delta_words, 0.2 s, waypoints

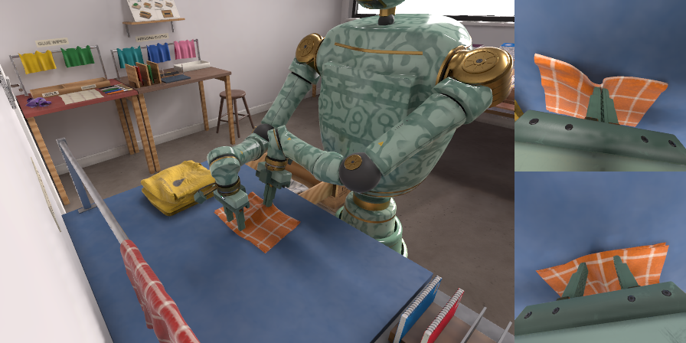R -89 584 720, 7 100 6, -65 0 76, 46. L 10 580 808, -21 96 -17, 65 1 -76, 2. Base. Camera 1376, -2 50 87, 100 4 0

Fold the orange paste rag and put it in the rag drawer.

R right 1 up 1 away 1 tipaway 0 L up 5 tipaway 0 close 2 B500500500
